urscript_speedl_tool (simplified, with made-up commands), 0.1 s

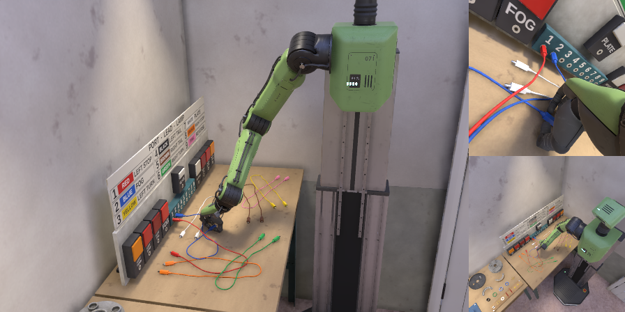R -121 881 1384, 6 99 13, -77 -4 64, 9, tips 17 30 106, 18 64 108, 7 43 74, -10 40 66. Base. Camera 877, -2 39 92, 100 4 0

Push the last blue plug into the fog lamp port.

speedl(in_tool([0.000, 0.000, 0.000, 0.00, 0.00, 0.00]), a=5)
rq_move(243)
set_thumb([0.000, 0.000, 0.000])
set_index([0.001, -0.029, 0.001])
set_middle([0.000, 0.000, 0.000])
set_ring([0.000, 0.000, 0.000])
set_base([0.000, 0.000, 0.00])
